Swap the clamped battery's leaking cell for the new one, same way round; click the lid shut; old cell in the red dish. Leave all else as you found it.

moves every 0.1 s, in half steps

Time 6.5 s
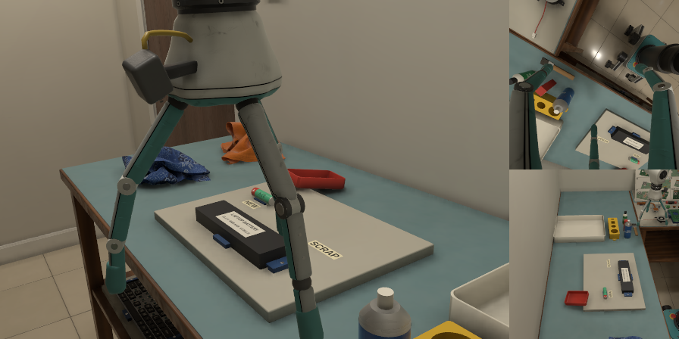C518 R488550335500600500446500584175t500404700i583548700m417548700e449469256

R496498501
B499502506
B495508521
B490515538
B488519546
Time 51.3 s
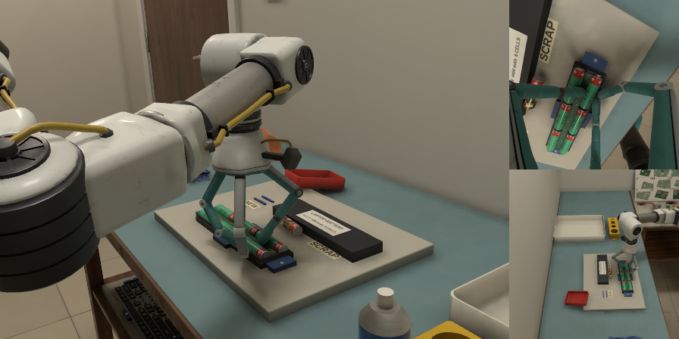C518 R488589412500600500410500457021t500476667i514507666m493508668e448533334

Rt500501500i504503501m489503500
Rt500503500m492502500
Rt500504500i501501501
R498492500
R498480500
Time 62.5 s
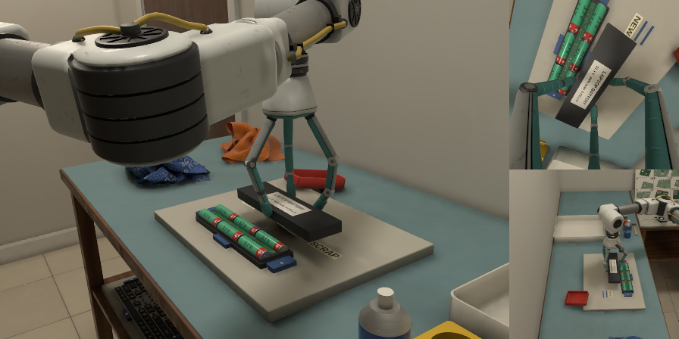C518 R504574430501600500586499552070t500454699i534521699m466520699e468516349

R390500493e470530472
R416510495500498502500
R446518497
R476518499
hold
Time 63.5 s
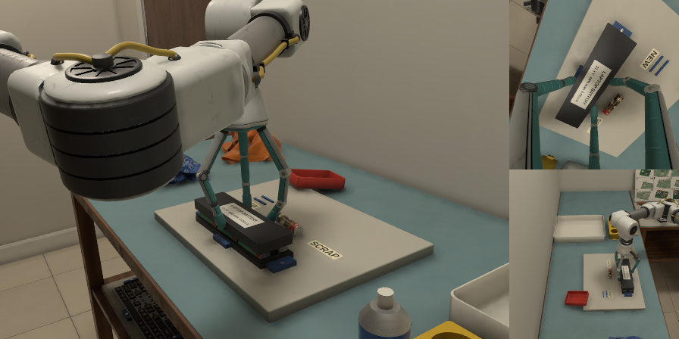C518 R488578430500600500584500554070t500454699i534521699m466520699e464520345

R496512504
R496512502
R496512500
R498510500
R498508500
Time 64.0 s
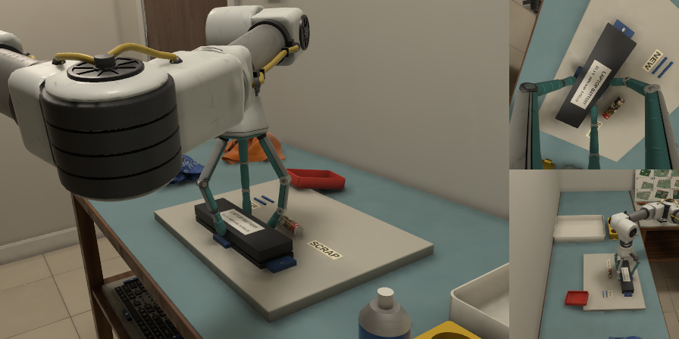C518 R488581430500600500584500554070t500454699i534521699m466520699e464520345

hold
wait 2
Rt500508499i497494499m501495499
R496494500500500498500t500501500i500500501m501500500
Rt500499500i501500500m499501500
R496490500t500499500i502501500m498501500
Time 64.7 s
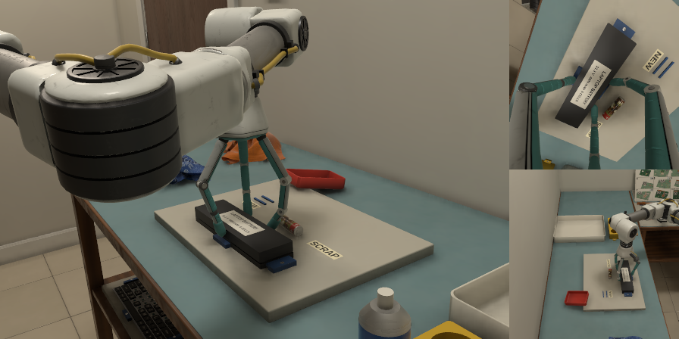C518 R488581430501600500584500554073t500452699i534522699m466521699e464520345

R498480500t500498500i502500499m497501500
R496466500t500498500i503501500m497501500
R492456498498500504500t500491500i510505500m489505500
R482454495496500508500i511506500m489506500
R467468488491502513500t500495500i509504500
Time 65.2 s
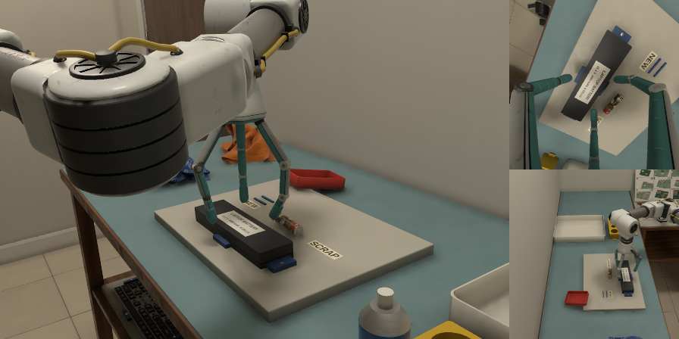C518 R486574429498600499584503554095t500443699i545527699m455526699e465519346

R455484481487502519500t500501500
R457502481489502519500
R469512486491502513500
R482512493496502508500
hold
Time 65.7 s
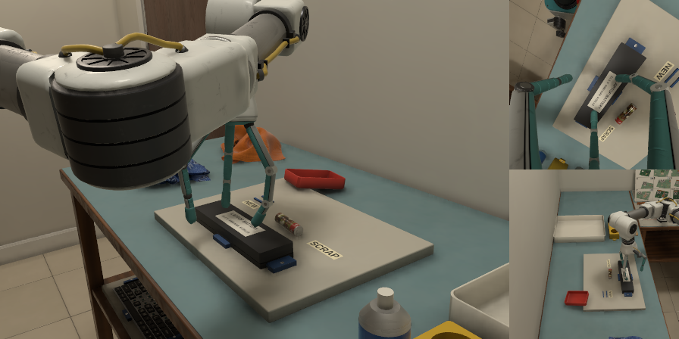C518 R479575426488599492584515552096t500444699i547527699m453527699e466518347

hold
hold
R498504500
R498512500
R496518500
R496518500
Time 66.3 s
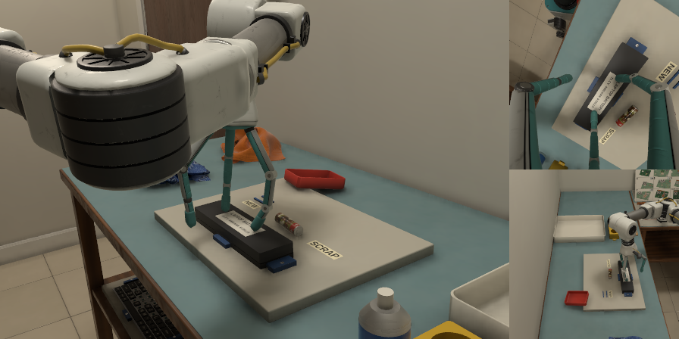C518 R479577426487599492584515552096t500444699i547527699m453527699e466519346

R496518500
R498520500m500501501
R498524500
R498524498i502502502m500502502
R496524498
